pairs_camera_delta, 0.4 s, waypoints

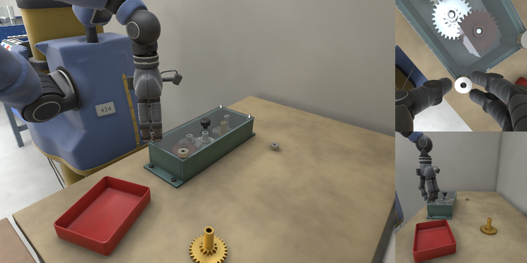R -124 -2 740, -1 88 48, 15 47 -87, 26, tips 0 -25 176, 15 24 178, -15 24 178. Base. Camera 1283, 0 -88 -48

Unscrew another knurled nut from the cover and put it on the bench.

position x=+2 y=+1 z=-1 rotation rx=-0.4 ry=+39.9 rz=+22.0 grip=+3 thumb thumb_x=+0 thumb_y=-1 thumb_z=+0 index index_x=+0 index_y=+1 index_z=-1 middle middle_x=+0 middle_y=+1 middle_z=+0 | base forward=+0 left=+0 turn_left=+0.0
